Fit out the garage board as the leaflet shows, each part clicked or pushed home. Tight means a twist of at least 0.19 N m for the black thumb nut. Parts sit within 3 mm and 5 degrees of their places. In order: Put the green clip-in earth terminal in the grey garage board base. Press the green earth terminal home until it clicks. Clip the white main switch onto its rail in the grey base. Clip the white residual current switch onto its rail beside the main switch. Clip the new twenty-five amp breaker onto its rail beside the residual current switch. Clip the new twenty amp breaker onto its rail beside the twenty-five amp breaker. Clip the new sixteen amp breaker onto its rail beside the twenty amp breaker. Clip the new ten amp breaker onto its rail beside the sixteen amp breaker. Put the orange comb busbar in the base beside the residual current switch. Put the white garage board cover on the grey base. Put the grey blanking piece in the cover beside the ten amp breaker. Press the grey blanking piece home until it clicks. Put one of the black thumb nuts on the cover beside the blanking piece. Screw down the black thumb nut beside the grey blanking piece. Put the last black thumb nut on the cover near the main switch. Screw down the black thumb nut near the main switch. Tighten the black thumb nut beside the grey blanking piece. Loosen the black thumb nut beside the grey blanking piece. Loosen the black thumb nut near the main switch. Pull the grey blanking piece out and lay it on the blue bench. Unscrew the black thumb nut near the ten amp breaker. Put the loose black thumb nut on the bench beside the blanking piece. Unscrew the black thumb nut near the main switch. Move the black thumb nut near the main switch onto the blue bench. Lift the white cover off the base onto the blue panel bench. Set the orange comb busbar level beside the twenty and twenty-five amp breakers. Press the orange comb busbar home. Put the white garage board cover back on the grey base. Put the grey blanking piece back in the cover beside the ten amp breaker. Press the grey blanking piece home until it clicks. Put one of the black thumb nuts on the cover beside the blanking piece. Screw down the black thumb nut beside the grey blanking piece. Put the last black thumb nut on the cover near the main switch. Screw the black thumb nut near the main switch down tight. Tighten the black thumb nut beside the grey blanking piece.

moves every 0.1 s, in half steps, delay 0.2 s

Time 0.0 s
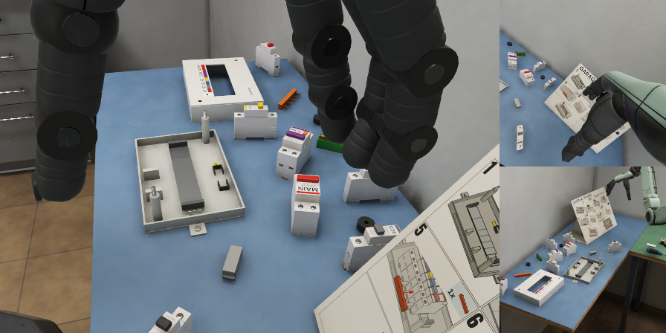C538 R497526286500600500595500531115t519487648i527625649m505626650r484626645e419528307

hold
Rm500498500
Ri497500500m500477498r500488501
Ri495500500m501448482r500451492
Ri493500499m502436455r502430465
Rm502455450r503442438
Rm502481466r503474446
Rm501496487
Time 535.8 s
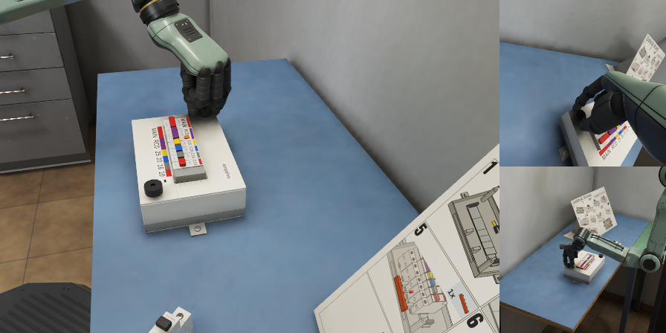C538 R482591410500600500583500444000t506541649i535568650m508553585r486550575e374542395

Rt512507497i493493496
Rt513509497i494492497
Rt512510497i494491497
Rt510511497
Rt505500500i497501500
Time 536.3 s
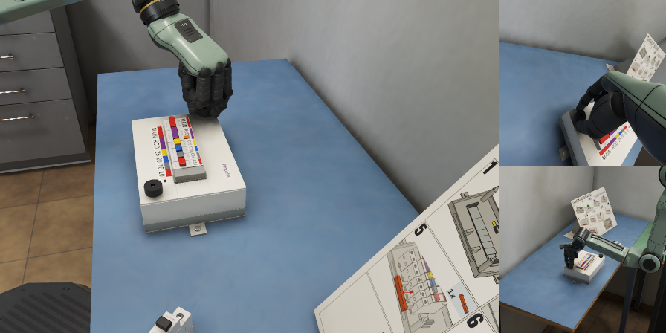C538 R482591410500600500583500444008t515536649i525573650m508553585r486550575e374542395

Rt503498500i499503500
Rt502496500i499505500
Rt498497500i502503500
Rt491499500i509501500
Rt484505500i514495500
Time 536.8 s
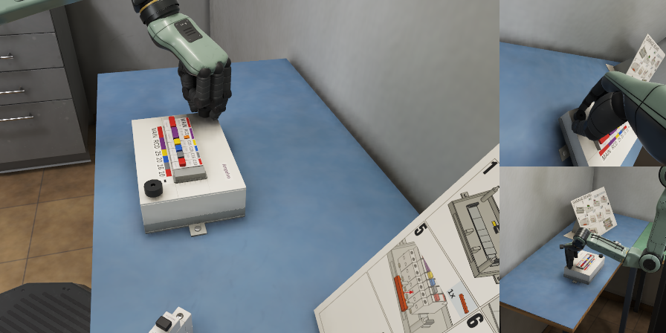C538 R482591410500600500583500444015t521532649i521578650m508553585r486550575e374542395

Rt484509500i515492500
Rt490510499i509491499
Rt500510499i501491498
Rt507511499i494489498
Rt509510499i493489497
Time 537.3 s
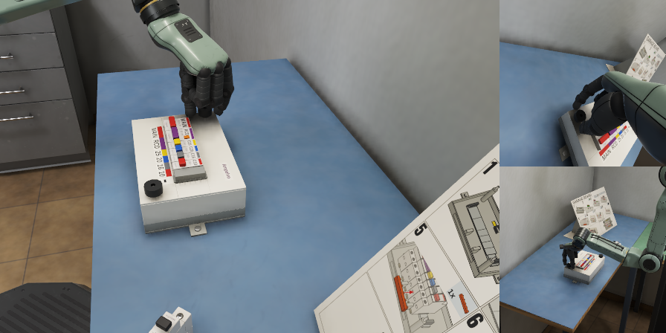C538 R482591410500600500582500443002t502540649i539570650m508553585r486550575e374542395

Rt510506500i495493498
Rt510505499i495494497
Rt511505499
Rt512506498i494494497
Rt512507498i493494497
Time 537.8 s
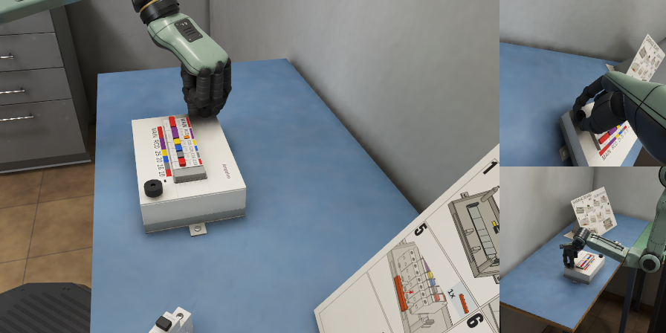C538 R482591410500600500583500444001t506541649i534568650m508553585r486550575e374542395

Rt513508497i492493496
Rt513509497i494492496
Rt512511497i496490497
hold
Rt504499500i498502500
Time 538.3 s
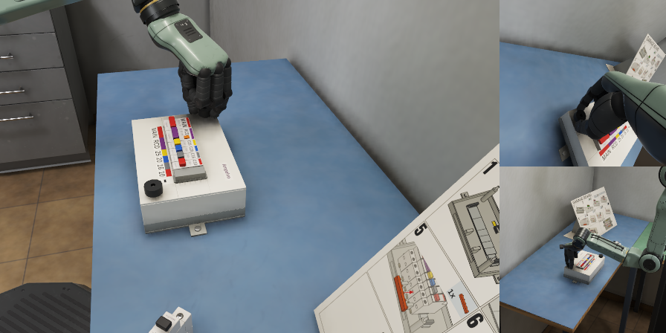C538 R482591410500600500583500443009t516535649i524574650m508553585r486550575e374542395

Rt502496500i498504500
Rt500496499i499504499
Rt494498500i505502500
Rt487502500i513498500
Rt483507500i516493500
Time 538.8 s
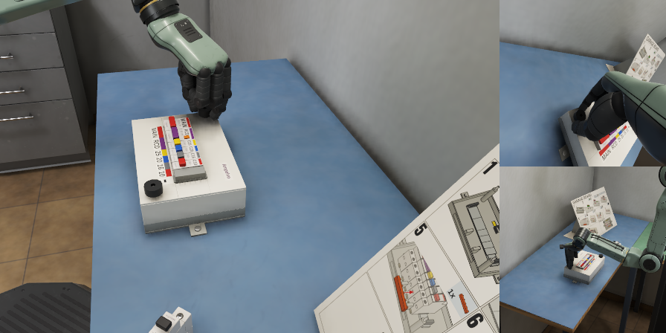C538 R482591410500600500583500444015t520531648i521578650m508553585r486550575e374542395

Rt487510500i512491500
Rt496510499i504491499
Rt505511499i497490498
Rt509511499i493489497
Rt510506500i494493498
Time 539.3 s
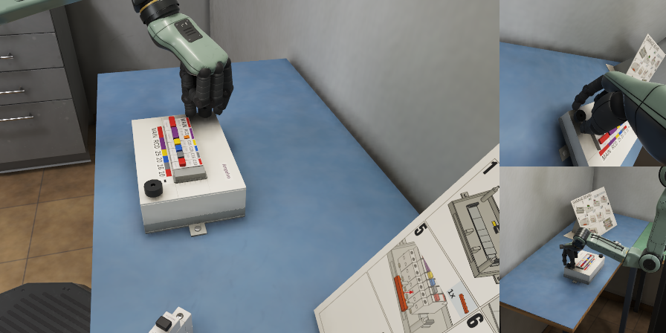C538 R482591410500600500583500443000t503542648i538568650m508553585r486550575e374542395

Rt510506500
Rt511505499i495494497
Rt511506498i494494496
Rt512506498i493494497
Rt513507498i493493497
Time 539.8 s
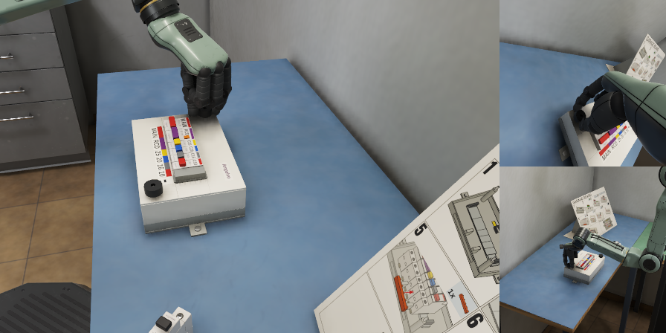C538 R482591410500600500583500444002t507540649i533569650m508553585r486550575e374542395

Rt513509497i493492497
Rt513511497
Ri497489497
Rt504500500i498501500
Rt502497500i499504500
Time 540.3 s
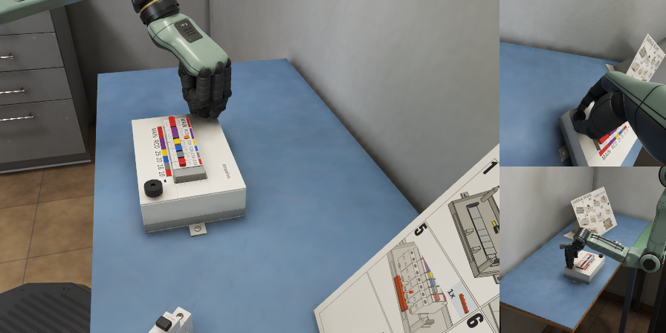C538 R482591410500600500582500443009t519535649i522574650m508553585r486550575e374542395

Rt501495499i499505499
Rt497497499i503503499
Rt489500500i510500500
Rt483506500i515495500
Rt484509500i514491500
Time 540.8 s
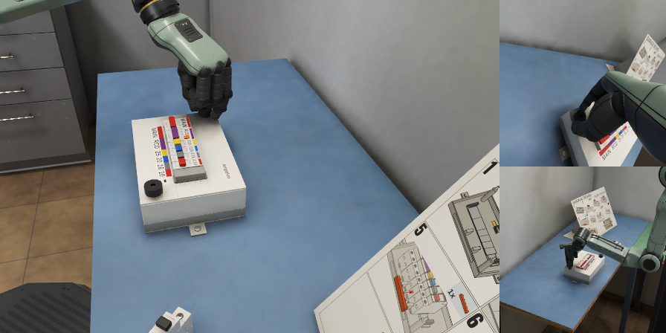C538 R482591410500600500583500444016t519531648i523579649m508553585r486550575e374542395

Rt492510500i507491500
Rt502510500i499490499
Rt508511499i494489497
Rt510510499i494490497
Rt510506500i495493498
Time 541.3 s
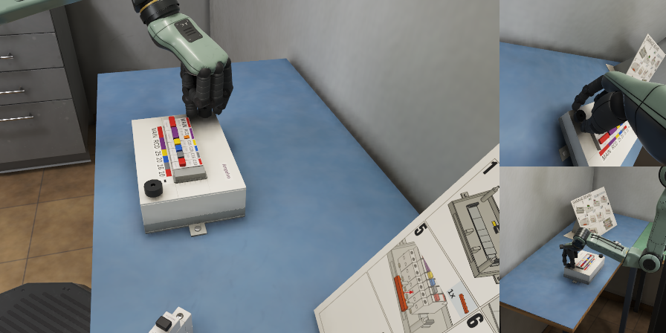C538 R482591410500600500582500443000t503542649i537567650m508553585r486550575e374542395

Rt511505499
Rt511505499i494494497
Rt512506498i493493496
Rt513507497i493493496
Rt512509497i493492496
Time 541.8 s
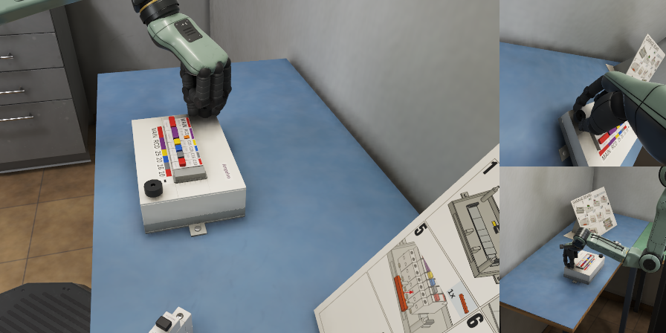C538 R482591410500600500583500444003t508539649i533570650m508553585r486550575e374542395

Rt512510497i494491497
Rt511511497i496490497
hold
Rt503498500i498502500
Rt502495500i499505500
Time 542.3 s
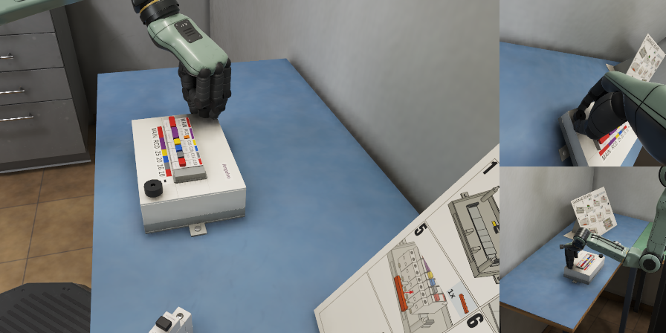C538 R482591410500600500583500443009t519535649i522574650m508553585r486550575e374542394

Rt499496499i501505499
Rt492499499i507502499
Rt485504500i513497500
Rt483508500i515492500
Rt489509500i511491500
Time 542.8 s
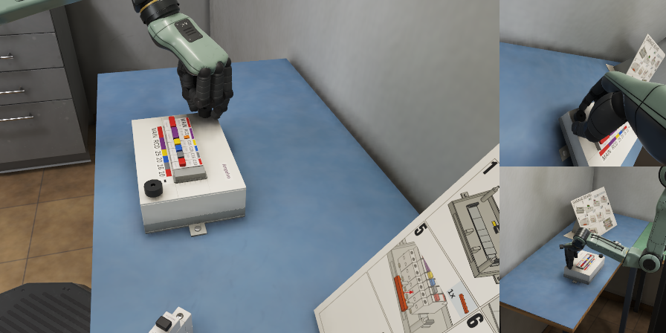C538 R482591410500600500583500444015t516531648i526578649m508553585r486550575e374542395

Rt498509499i503491499
Rt506511499i496490498
Rt509511499i493489497
Rt510506500i495493498
Ri495494498
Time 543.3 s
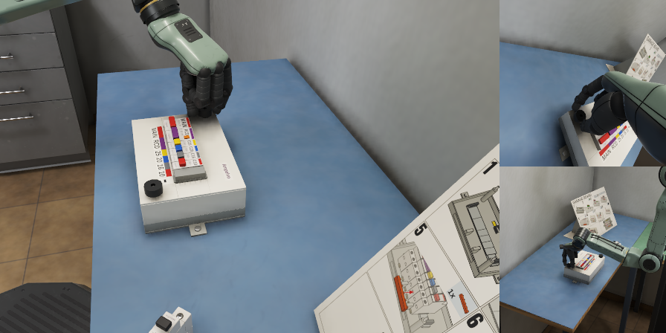C538 R482591410500600500582500443000t504543648i537566649m508553585r486550575e374542395

Rt511505499i495494497
Rt511506498i493494497
Rt512507498i493494497
Rt513508497i493493496
Rt513509497i494492496
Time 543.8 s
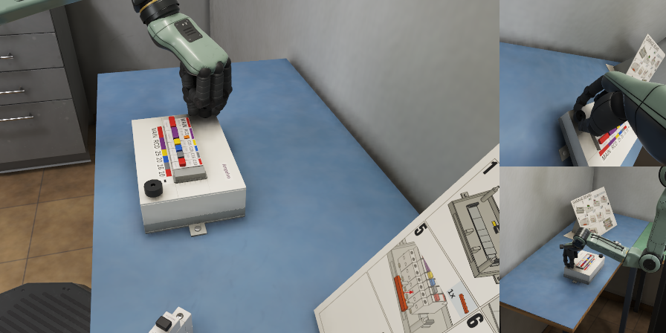C538 R482591410500600500583500444004t509538649i531570650m508553585r486550575e374542395

Rt512511497i495491497
hold
Rt504499500i498501500
R501500502t502496500i499504500
Rt501496500i499504500
